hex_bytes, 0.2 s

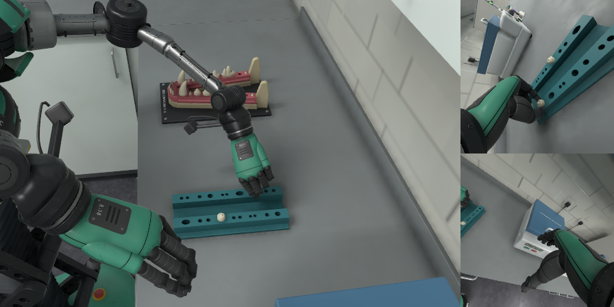R -100 477 274, 0 100 0, 100 0 -4, 96, tips 15 -12 123, 21 106 124, 4 106 125, -13 107 122, -28 104 102. L 79 758 637, 35 94 4, -12 0 99, 5, tips 15 -33 125, 15 -63 126, 6 -44 74, -10 -40 66, -21 -39 60. Camera 800, 2 71 70, 100 -3 0

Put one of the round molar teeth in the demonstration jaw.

800800800800800800000800800800800800800800800800800800800800800800800800800800800800FFF80A7EC7F581A8677E88048007ED8008027F3800800800
